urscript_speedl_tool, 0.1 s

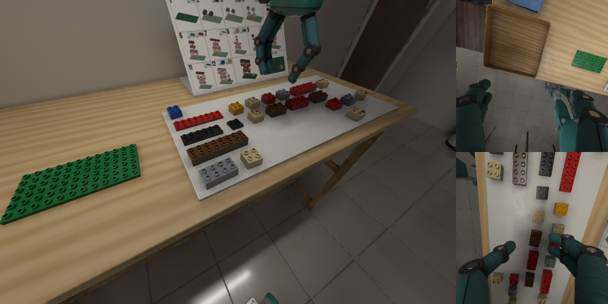R 109 109 349, 0 100 0, -61 0 79, 52, tips 0 -35 145, 12 34 146, -12 34 146. L -522 -126 -72, 0 100 0, 78 0 63, 126, tips 0 75 145, 12 -74 147, -12 -74 147. Base. Head -39 46. Camera 999, 0 72 70, 100 0 0

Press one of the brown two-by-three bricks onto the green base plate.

speedl(in_tool([-0.099, 0.041, 0.120, 0.01, 0.01, 0.65]), a=5) # right
rq_move(149) # right
set_thumb([0.000, 0.000, 0.000]) # right
set_index([0.000, 0.000, 0.000]) # right
set_middle([0.000, 0.000, 0.000]) # right
speedl(in_tool([0.000, 0.000, 0.000, 0.00, 0.00, 0.00]), a=5) # left
rq_move(0) # left
set_thumb([0.000, 0.000, 0.000]) # left
set_index([0.000, 0.000, 0.000]) # left
set_middle([0.000, 0.000, 0.000]) # left
set_base([0.000, 0.000, 0.00])
set_head([0.00, 0.00])
